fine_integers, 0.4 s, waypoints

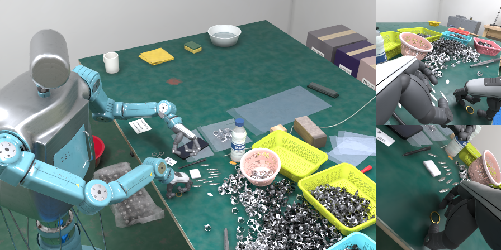R 450 206 2, 0 -1 -100, 64 77 -1, 20, tips 16 22 106, 17 71 108, 6 43 75. L 435 317 104, 13 -75 -64, -98 -18 0, 21, tips 17 -22 107, 17 -71 108, 6 -44 74. Camera 980 -1091 1311, -29 77 -57, 94 34 -1
44984,20607,159,10655,29530,-120,2022,1628,2200,10638,1703,7131,10780,614,4313,7457,43455,31653,10389,18746,-15658,8687,2057,1663,-2197,10657,1666,-7125,10793,614,-4381,7447

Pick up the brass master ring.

44995,20624,-274,10640,29531,-67,2036,1630,2176,10646,1683,7069,10827,616,4315,7468,43462,31677,10407,18743,-15660,8687,2062,1667,-2186,10660,1604,-7156,10727,615,-4401,7461
